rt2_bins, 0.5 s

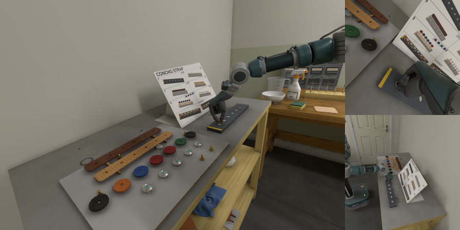R 436 -489 39, -16 3 -99, 97 -21 -16, 0, tips 15 38 124, 16 56 125, 6 44 66, -10 41 59, -21 40 54. Base. Camera 283 194 352, 47 -80 -37, -88 -47 -9

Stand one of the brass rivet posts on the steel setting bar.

0 128 128 125 128 128 128 255 128 128 128 128 128 128 128 128 128 128 128 128 128 128 128 128 128 128
